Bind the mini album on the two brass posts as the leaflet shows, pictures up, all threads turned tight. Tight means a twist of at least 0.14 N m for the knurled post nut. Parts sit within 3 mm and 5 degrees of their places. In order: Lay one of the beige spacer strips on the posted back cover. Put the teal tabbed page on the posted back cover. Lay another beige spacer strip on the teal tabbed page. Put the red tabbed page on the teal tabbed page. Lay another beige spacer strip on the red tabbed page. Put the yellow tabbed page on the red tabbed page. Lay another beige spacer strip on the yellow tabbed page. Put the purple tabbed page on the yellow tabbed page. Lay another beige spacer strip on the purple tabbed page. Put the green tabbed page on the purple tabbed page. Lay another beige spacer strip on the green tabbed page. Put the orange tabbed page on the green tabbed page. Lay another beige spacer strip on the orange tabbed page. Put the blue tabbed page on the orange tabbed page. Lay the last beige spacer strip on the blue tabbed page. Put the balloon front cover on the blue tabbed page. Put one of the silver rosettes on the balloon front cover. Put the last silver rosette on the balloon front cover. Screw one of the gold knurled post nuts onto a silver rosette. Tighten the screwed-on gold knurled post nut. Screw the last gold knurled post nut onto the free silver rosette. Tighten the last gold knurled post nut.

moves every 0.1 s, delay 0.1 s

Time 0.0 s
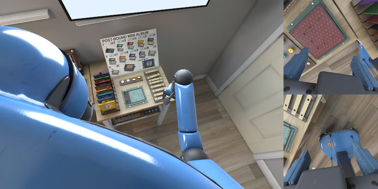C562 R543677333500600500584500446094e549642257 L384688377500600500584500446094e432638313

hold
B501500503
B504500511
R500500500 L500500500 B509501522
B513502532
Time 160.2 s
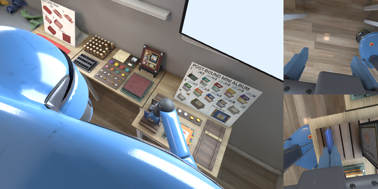C562 R514700321477596514553500585005e547650236 L384688377500600500584500446094e432638313

R500492500
R501484500
R502471499
R506463496
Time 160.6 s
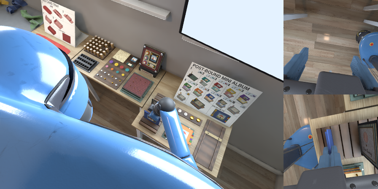C562 R514697321477596515553500585005e547650236 L384688377500600500584500446094e432638313

R520469487
R535479478
R543485473
R545488472
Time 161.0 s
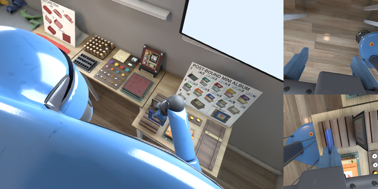C562 R523683316477596515553500585005e550651232 L384688377500600500584500446094e432638313

R546491472499501502500
R543494474499503504500
R531500482498507508500
R518506490496510512500
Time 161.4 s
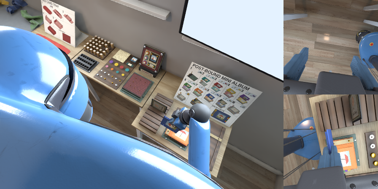C562 R542679304473595515555502583005e552652221 L384688377500600500584500446094e431638314

R512510494496511514500
R511510495496512514500
R511509495496512513500
R510509496497512513500
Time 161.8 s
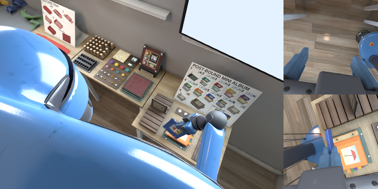C562 R549682300457589515566519573005e553652217 L384688377500600500584500446094e432638313

R510509496497512514500
R510509495497512514500
R510508496497512514500
R511508497496511514500
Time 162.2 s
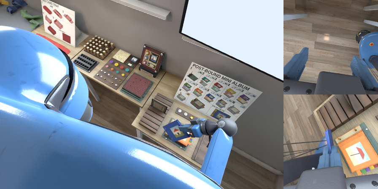C562 R553687299442579521572537559005e552652216 L384688377500600500584500446094e432638314

R511508497496511514500
R511508497497512514500
R511509496497512514500
R511508496496512514500
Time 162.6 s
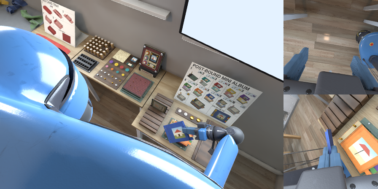C562 R557690297432568527571554545005e552652216 L384688377500600500584500446094e432638313

R511508497496512514500
R512508497497511514500
R512508497497511514500
R512508497496512513500
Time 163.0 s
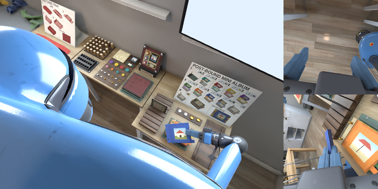C562 R563694296423551538563573528005e553652217 L384688377500600500584500446094e432638314

R512508497496512513500
R512508497497511514500
R513508497497511514500
R513508497496512514500
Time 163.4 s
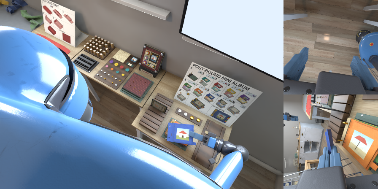C562 R568698294422537550549586514005e554652218 L384688377500600500584500446094e432638314

R513508497496512514500
R514508497496512514500
R514508498497512514500
R513509498497511513500
